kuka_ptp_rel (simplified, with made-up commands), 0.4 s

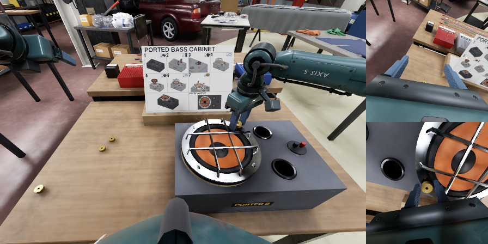R joints 98 45 -95 102 -85 89 -153, 464 -195 200, 1 0 -100, -50 87 -1, 35. L joints 104 71 -85 113 -121 71 55, 554 355 371, 80 13 -58, 16 -99 1, 90. Torso joints 382. Base. Head -2 43. Camera 113 -3 536, 74 -3 -68, -4 -100 0

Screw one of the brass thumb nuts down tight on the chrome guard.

R: PTP_REL {A1 -0.07, A2 0.01, A3 0.02, A4 -0.08, A5 0.04, A6 -0.02, A7 -0.55}
R: GRIP(21.0)
